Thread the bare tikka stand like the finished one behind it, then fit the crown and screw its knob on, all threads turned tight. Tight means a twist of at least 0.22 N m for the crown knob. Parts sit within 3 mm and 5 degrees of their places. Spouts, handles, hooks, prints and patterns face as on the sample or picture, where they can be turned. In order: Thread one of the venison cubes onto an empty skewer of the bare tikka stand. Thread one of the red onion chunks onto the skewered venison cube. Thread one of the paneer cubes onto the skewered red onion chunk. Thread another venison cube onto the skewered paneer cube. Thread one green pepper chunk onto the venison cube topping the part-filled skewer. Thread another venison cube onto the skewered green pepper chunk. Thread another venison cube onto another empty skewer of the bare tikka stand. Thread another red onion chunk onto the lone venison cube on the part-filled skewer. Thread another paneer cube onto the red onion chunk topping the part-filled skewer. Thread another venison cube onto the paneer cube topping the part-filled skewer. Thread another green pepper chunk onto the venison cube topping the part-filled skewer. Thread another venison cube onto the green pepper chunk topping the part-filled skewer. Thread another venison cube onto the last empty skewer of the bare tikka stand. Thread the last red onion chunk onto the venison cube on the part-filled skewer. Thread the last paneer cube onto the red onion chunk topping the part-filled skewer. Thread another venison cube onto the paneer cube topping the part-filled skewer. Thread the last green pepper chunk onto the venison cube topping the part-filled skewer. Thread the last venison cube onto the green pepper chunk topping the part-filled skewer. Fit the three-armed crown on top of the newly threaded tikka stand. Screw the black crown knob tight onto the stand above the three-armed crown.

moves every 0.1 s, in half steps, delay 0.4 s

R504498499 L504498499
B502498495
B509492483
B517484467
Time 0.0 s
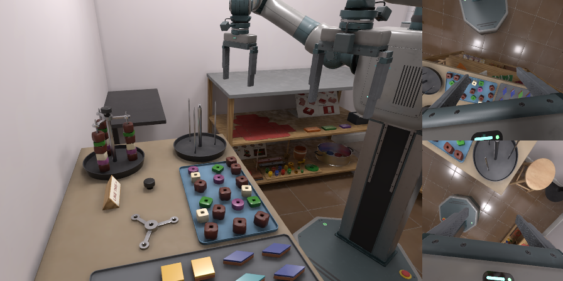C526 R524566512500600500438500579128e553493592 L574553403500600500562500421128e638500348

B525476451
B530470439
R496502507 L496500507 B534466432
B535464429
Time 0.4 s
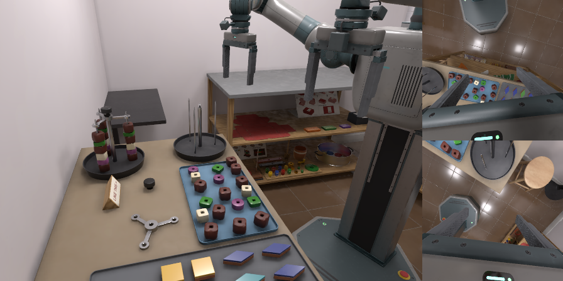C526 R522565519500600500442500582128e553493598 L567553407499600500558501418128e626500351

B534465430
B530469436
B525474447
B519481461
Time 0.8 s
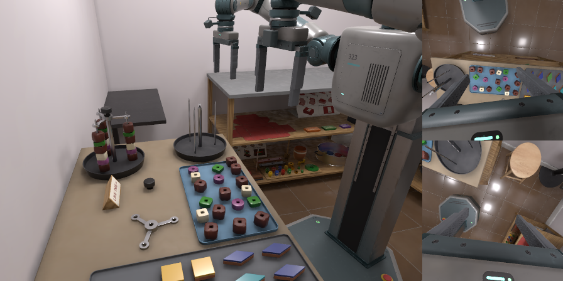C526 R510566551500600500459500591128e557494622 L532554433501600500541500409128e582500365

B511490478
hold
hold
hold
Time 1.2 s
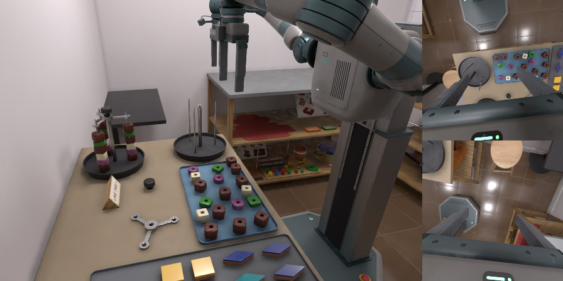C526 R507566579500600499474501597128e565494642 L510554459501600499526499404128e548500383

hold
hold
hold
hold
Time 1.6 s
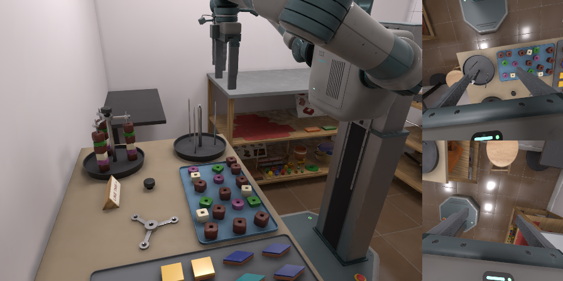C526 R508565580500600500475500597128e566493643 L510553460500600500525500403128e546500385

hold
R505496497 L500514481500498500460
L492532468501494498460
L484556446502484494460
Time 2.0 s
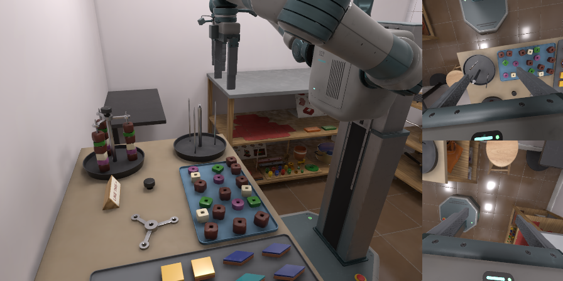C526 R507566581500600500475500597128e565494643 L509554461500600500525500403128e546500385

L479568430505472491460
L478576421506464487465
L479578419507460485500
L480578422507458485500
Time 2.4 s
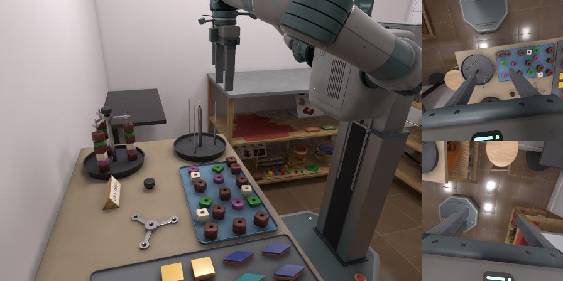C526 R507566581500600500475500597128e565494643 L508558457501600500528500404076e546503382

L479578423508456488500e520556454
L479580425508456488500e521554456
L478580427510456489500
L477584429510458489500
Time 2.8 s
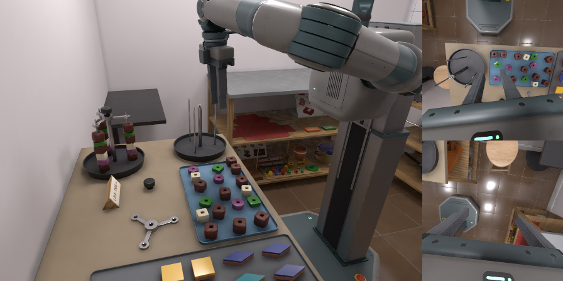C526 R507566580500600500475500597128e565494643 L503570444509599505548500412041e549513373

L477584431512458489500
L478586434511458491500
R503498499 L477588435511456491500
L479592438511458491500
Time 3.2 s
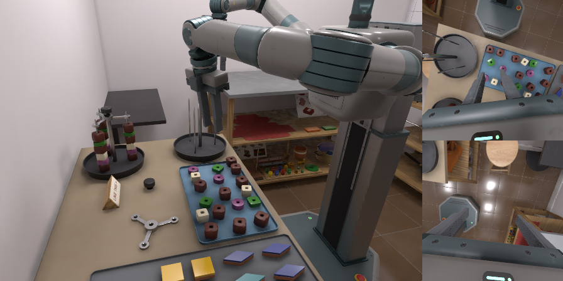C526 R507566581500600500475500597128e566494643 L499584432514598513568500427041e553523366

L480594441511460493500
L483586450510470495500e519552481
L487572462507480498500
L493546477
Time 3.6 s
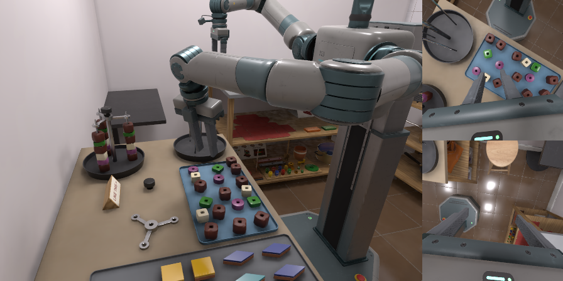C526 R507566581500600500475500597128e566494643 L495599422515596523584500445041e556533360

hold
hold
hold
hold
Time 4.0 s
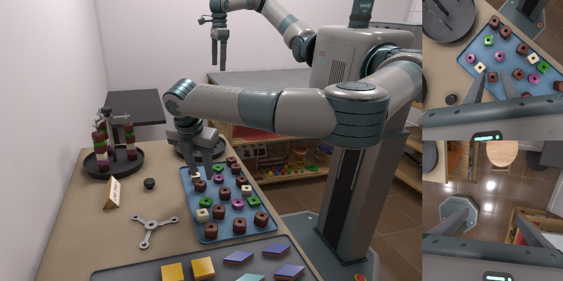C526 R507566580500600500475500597128e565494643 L492611415514594530590500457041e559541357

hold
hold
L504496501
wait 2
L503498499
hold
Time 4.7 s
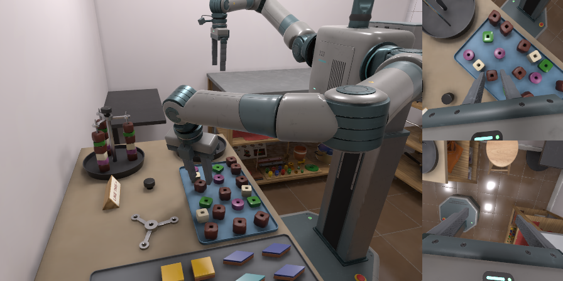C526 R507566580500600500475500597128e565494643 L492612415514594530591500458041e559541357

hold
L503500499
L500504500
L500508500
L499510502
L500510500
L500510500
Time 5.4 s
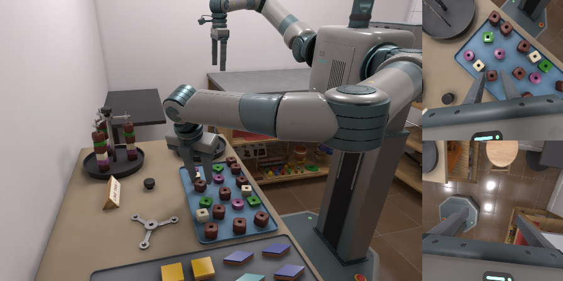C526 R507566580500600500475500597128e565494643 L492612415514594530591500458041e559541357

L503512499
L503512499
L503512499
L503510499
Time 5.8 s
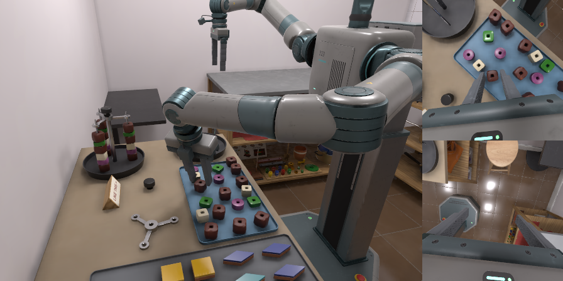C526 R507566581500600500475500597128e565494643 L492614415514594530591500458041e559542358

L502510501
L502510501
L502510501
hold
